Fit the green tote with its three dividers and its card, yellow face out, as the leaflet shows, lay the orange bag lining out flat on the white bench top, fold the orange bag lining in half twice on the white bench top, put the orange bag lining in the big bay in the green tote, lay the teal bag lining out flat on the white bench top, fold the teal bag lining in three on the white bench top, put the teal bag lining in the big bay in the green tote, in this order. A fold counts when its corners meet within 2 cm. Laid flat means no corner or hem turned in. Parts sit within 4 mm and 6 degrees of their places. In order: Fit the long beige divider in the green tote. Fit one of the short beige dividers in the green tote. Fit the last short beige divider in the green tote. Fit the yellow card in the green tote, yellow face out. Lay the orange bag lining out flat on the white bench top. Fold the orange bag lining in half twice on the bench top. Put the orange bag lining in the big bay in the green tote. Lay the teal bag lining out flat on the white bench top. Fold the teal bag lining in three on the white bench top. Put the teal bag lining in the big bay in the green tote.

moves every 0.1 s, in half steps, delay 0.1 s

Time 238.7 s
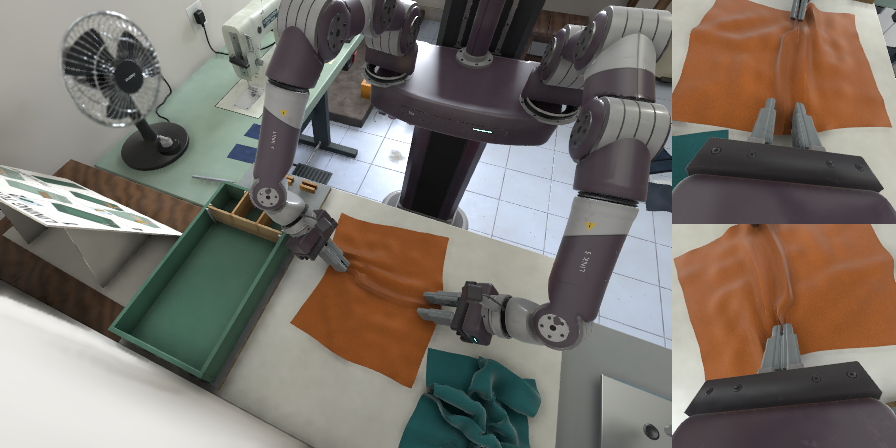C557 R496662328555577468450500413002e489564383 L536660306433565535547501588026e593582339

hold
L501496504499500498500
L502496506497500500500
L505498509
L506500510498500501500
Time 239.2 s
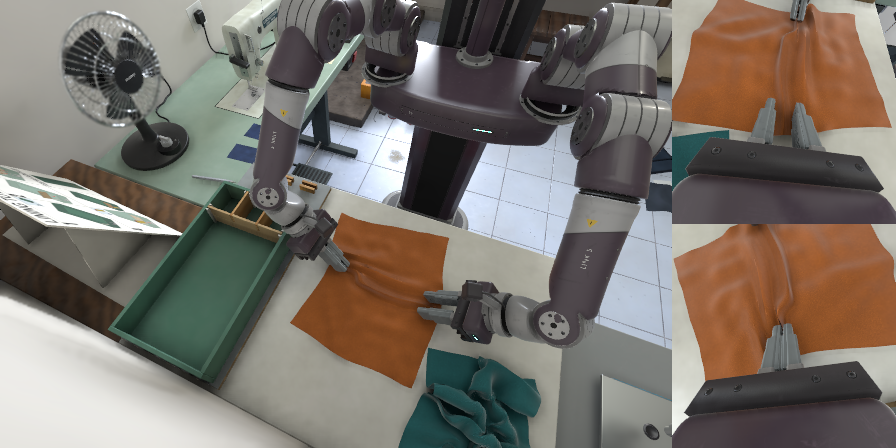C557 R496662328555577468450500413002e489564383 L537660306433566534547503588026e593581339

L506500510498500501500
L504504507
L501510504
hold
L501506502
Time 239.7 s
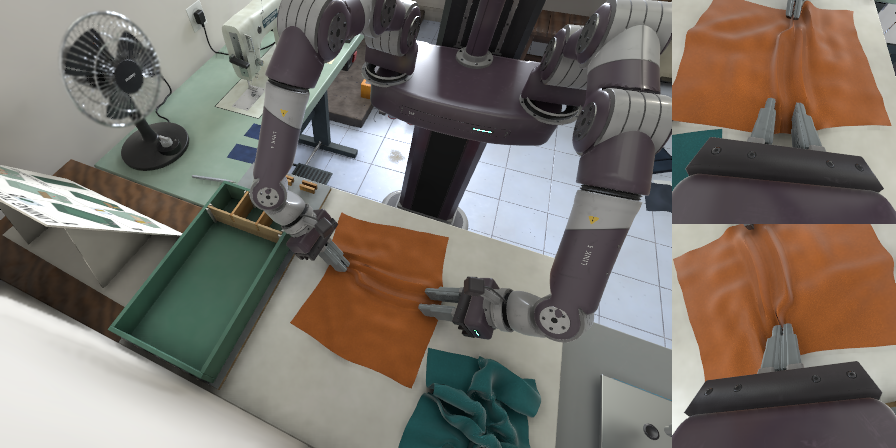C557 R497662328555577468450500413002e489564383 L537661308432565533547504588026e594580340

hold
hold
L501506502497500500491
L501506502497500500490
L501506502497500500494
